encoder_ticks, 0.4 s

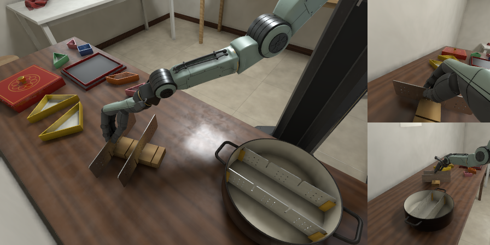R joints 9 36 46 -15 -29 59, 872 -121 81, 48 26 -84, 63 -76 13, 0, tips 19 48 149, 27 65 150, 5 66 150, -17 66 146. Torso joints 688. Base. Camera 819 353 596, -28 -60 -75, -89 45 -3
2155,2455,2570,1879,1716,2723,0,19,48,149,27,65,150,5,66,150,-17,66,146,688,0,0,2048

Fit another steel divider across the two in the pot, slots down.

2155,2431,2721,1921,1593,2674,0,21,68,142,26,53,146,5,62,148,-16,62,144,688,0,0,2048
